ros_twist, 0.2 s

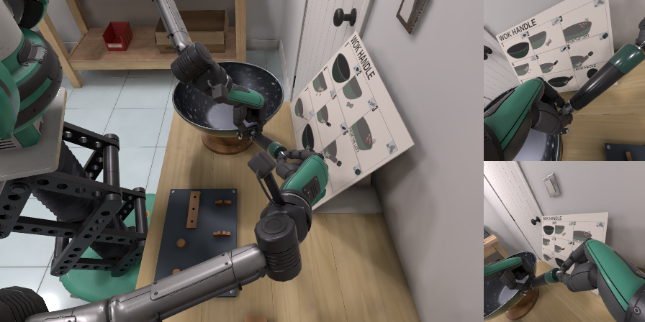R 515 -301 231, -3 86 -52, 99 11 12, 0, tips 14 43 123, 17 50 123, 7 44 66, -10 42 58, -22 41 53. L 500 -154 152, 3 -21 -98, -99 -11 -1, 0, tips 16 -37 123, 16 -55 125, 7 -45 62, -10 -44 55, -22 -42 50. Base. Camera 341 -603 646, 17 60 -78, 96 -29 -1

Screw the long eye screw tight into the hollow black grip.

right_twist: {linear: {x: 0.003, y: 0.004, z: 0.002}, angular: {x: -0.05, y: 1.31, z: -0.79}}
right_gripper: {position: 0.000}
right_thumb: {thumb_x: 0.000, thumb_y: 0.000, thumb_z: 0.000}
right_index: {index_x: 0.000, index_y: 0.000, index_z: 0.000}
right_middle: {middle_x: 0.000, middle_y: 0.000, middle_z: -0.009}
right_ring: {ring_x: 0.000, ring_y: 0.002, ring_z: -0.005}
right_little: {little_x: -0.001, little_y: 0.003, little_z: -0.005}
left_twist: {linear: {x: 0.000, y: 0.000, z: 0.000}, angular: {x: 0.00, y: 0.00, z: 0.00}}
left_gripper: {position: 0.000}
left_thumb: {thumb_x: 0.003, thumb_y: -0.023, thumb_z: -0.013}
left_index: {index_x: 0.003, index_y: 0.028, index_z: -0.017}
left_middle: {middle_x: 0.000, middle_y: 0.000, middle_z: 0.000}
left_ring: {ring_x: 0.000, ring_y: 0.000, ring_z: 0.000}
left_little: {little_x: 0.000, little_y: 0.000, little_z: 0.000}
cmd_vel: {linear: {x: 0.000, y: 0.000}, angular: {z: 0.00}}
